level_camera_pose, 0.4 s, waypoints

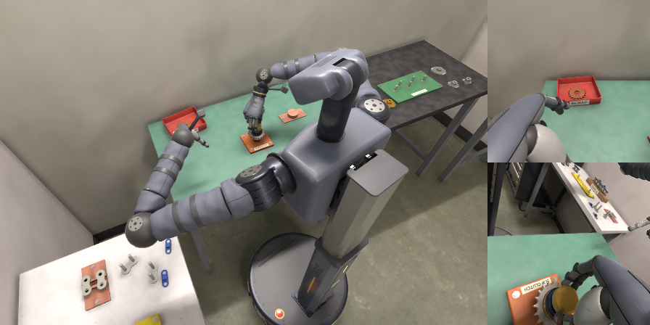R 32 930 960, 1 100 0, -46 1 -89, 35, tips 14 21 124, 25 71 126, 6 72 125, -9 40 60, -21 39 54. L -213 849 819, 37 85 38, 72 0 -69, 96, tips 15 12 123, 24 -106 124, 6 -106 126, -10 -40 66, -21 -39 59. Base. Camera 1031, -2 78 63, 100 3 0
R508733490501600500454501411035t500500500i500500500m500500500r500500500l500500500 L447712455537585538572500431096t500500500i500500500m500500500r500500500l500500500 B500500500

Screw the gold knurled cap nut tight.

R508733490501600501408501460020t503519496i498489498m500490497r500501497l500501498 Lt500500501i500500499l501500500
